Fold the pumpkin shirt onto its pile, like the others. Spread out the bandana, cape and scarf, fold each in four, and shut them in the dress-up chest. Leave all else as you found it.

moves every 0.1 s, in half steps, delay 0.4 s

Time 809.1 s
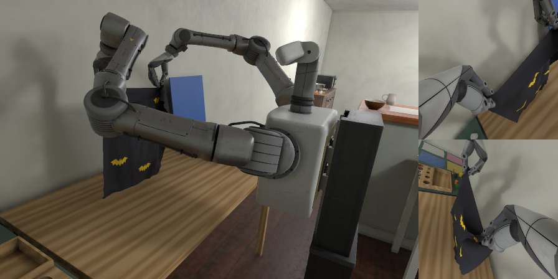C518 R443538566504600501405504469000t517543635i526554636m505553635r489552632e552494574 L408538505505600495568493427000t517461635i526447635m505446636r489449632e438537418

Rt506543475 Lt506455475
Rt506543475 Lt506455475
Rt506543476 Lt506455475
Rt506543476 Lt506455475
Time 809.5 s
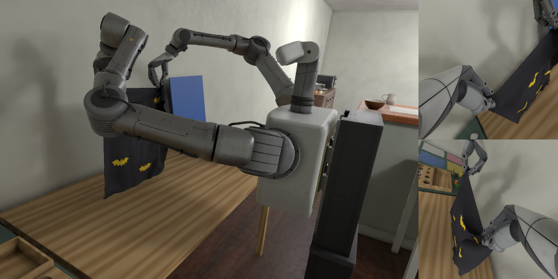C518 R443538566504600501405504469000t517543635i526554636m505553635r489552632e552494574 L408538505505600495568493427000t517461635i526447635m505446636r489449632e438537418

Rt506543476 Lt506455475
Rt506543476 Lt506455475
Rt506543476 Lt506455475
Rt506543476 Lt506455475
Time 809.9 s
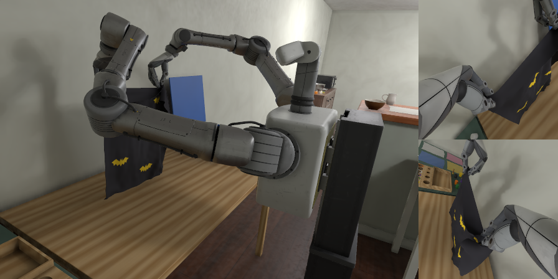C518 R443538566504600501405504469000t517543635i526554636m505553635r489552632e552494574 L408538505505600495568493427000t517461635i526447635m505446636r489449632e438537418

Rt506543476 Lt506455475
Rt506543476 Lt506455475
Rt506543476 Lt506455475
Rt506543476 Lt506455475
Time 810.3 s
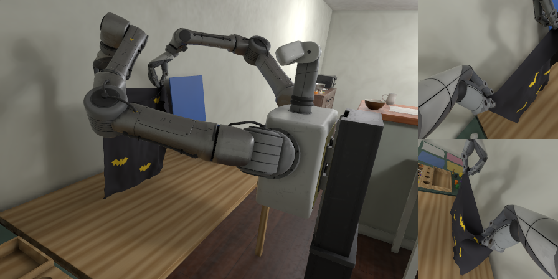C518 R443538566504600501405504469000t517543635i526554636m505553635r489552632e552494574 L408538505505600495568493427000t517461635i526447635m505446636r489449632e438537418

Rt506543476 Lt506455475
Rt506543476 Lt506455475
Rt506543476 Lt506455475
Rt506543476 Lt506455475
